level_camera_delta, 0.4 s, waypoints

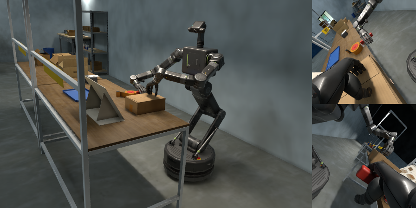R -87 720 2316, 26 89 -38, 49 -46 -74, 70, tips 15 4 125, 21 89 126, 4 89 126, -12 90 122, -28 91 108. L 7 592 1982, -1 100 0, 56 0 -83, 53, tips 15 -13 124, 21 -82 125, 4 -80 125, -13 -81 122, -27 -83 109. Base. Camera 1491, 2 32 95, 100 -5 0

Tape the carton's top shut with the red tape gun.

R503510495500500500501t500500500m500500500r500500500l500500500 L502507498500500499495t502497500i500505499m501500500r500500500l500500500 B500500500
